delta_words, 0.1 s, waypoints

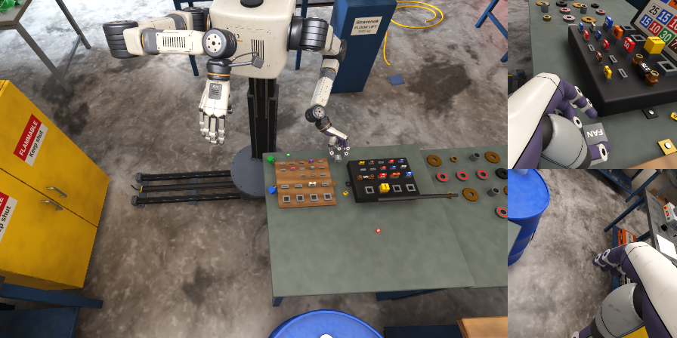R -111 638 523, 0 100 0, -22 0 -98, 96, tips 15 -12 123, 21 106 124, 4 106 125, -13 107 122, -28 104 102. L 350 1089 700, 4 71 -70, -100 2 -3, 19, tips 15 -23 124, 16 -71 126, 6 -44 73, -10 -39 63, -21 -39 57. Base. Camera 2019, -3 86 50, 100 4 0

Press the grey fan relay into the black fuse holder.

R right 0 L right 1 up 11 tipaway 0 open 1t500500500i500500500m500500500r500500502l500500501 B500500500
